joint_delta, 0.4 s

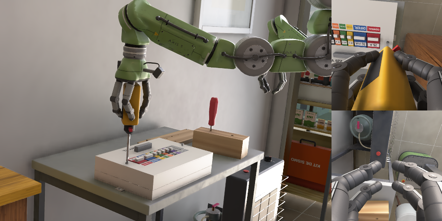R joints 26 -21 82 53 116 152 -100, 438 -373 1050, 0 0 -100, -98 -18 0, 14, tips 19 -15 146, 18 15 147, -18 15 147, -18 -16 147. L joints 34 0 72 38 127 141 6, 479 450 1051, 3 -2 -100, -6 100 -3, 19, tips 19 17 145, 18 -18 145, -18 -18 145, -18 18 145. Torso joints 829. Base. Camera -272 1338 1313, 57 -79 -21, -80 -59 8

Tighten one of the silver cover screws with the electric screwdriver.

R499501500499499501500499t500500500i500499500m500500500r500500500 L500501491501505493503485t499473486i503541473m503541474r503458472 B500500500
